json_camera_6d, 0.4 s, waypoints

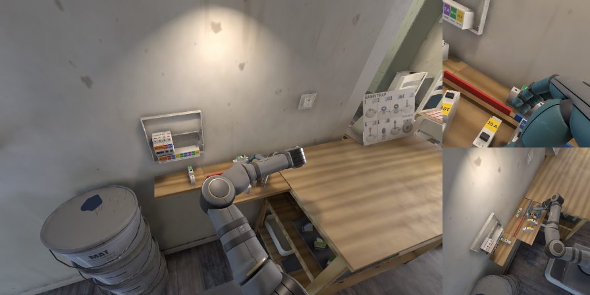R 133 100 785, -41 74 53, -31 -66 68, 58, tips 13 4 104, 17 75 105, 3 75 105. Base. Head -17 38. Camera 1526, 0 -78 -62
{"arm": {"position": [0.133, 0.100, 0.785], "rotation": [-0.860, -0.114, -0.497, -0.307, -0.662, 0.683], "gripper": 0.058, "thumb": [0.013, 0.004, 0.104], "index": [0.017, 0.075, 0.105], "middle": [0.003, 0.075, 0.105]}, "base": [0.000, 0.000, 0.000], "head": [-0.297, 0.672]}

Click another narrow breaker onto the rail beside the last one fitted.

{"arm": {"position": [0.118, 0.124, 0.804], "rotation": [-0.860, -0.114, -0.497, -0.307, -0.662, 0.683], "gripper": 0.059, "thumb": [0.013, 0.004, 0.104], "index": [0.017, 0.075, 0.105], "middle": [0.003, 0.075, 0.105]}, "base": [0.000, 0.000, 0.000], "head": [-0.294, 0.671]}
